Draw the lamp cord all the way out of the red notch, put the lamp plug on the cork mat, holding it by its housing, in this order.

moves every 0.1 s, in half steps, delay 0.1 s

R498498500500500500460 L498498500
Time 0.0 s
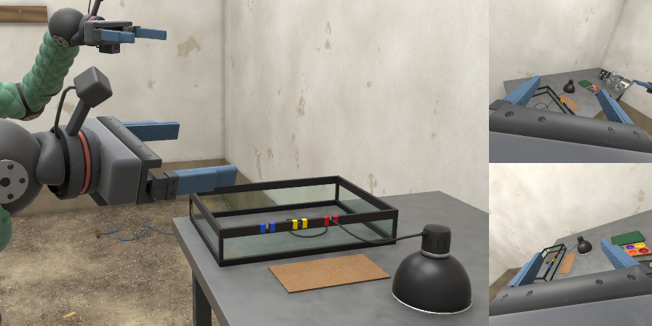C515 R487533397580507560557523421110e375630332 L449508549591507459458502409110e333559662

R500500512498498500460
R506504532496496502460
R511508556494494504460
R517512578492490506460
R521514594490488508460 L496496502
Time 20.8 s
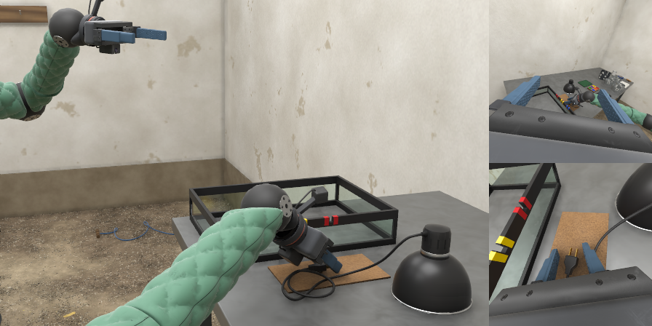C515 R540613495558567546562500421045e438595365 L449508549591507459458502409110e332559662

hold
R498486498
R496470496
R490446492502500498500
R482424484502500496500
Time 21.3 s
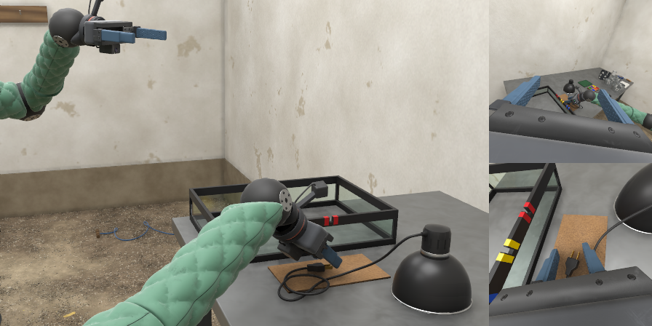C515 R540610494558567546562500421045e439594365 L449508549591507459458502409110e333559662

R470406476504500494500e500472470
R458404465508500490500e493474458
R456408463510500488500
R462424470508500490500
R474448480506500494500
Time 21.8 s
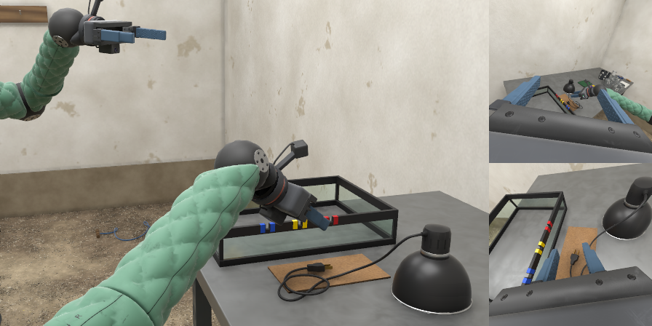C515 R531587487563560549562500421045e437588355 L449508549591507459458502409110e332559663

R488476492
hold
hold
hold
hold
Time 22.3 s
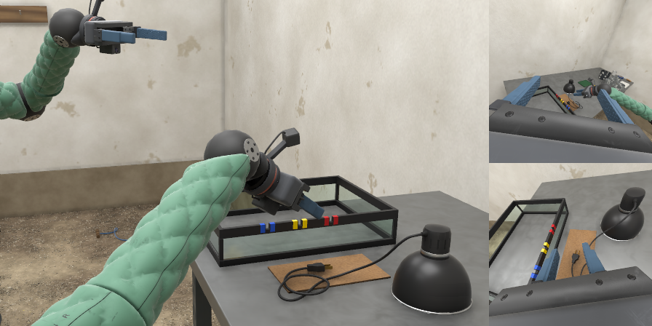C515 R529583486564558550562501421045e436586352 L449508549591507459458502409110e333559662

R498496496
hold
hold
hold
hold
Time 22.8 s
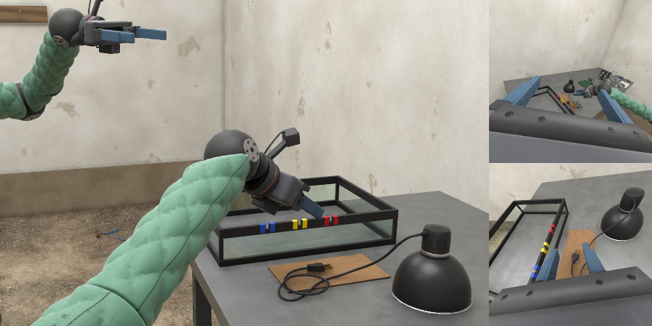C515 R529582486564558551562501421045e436586351 L449508549591507459458502409110e333559662

hold
hold
hold
hold
hold
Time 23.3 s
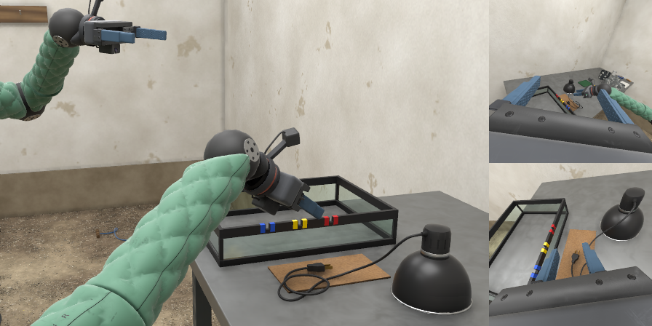C515 R529582486564558551562501421045e436586352 L449508549591507459458502409110e332559662

done
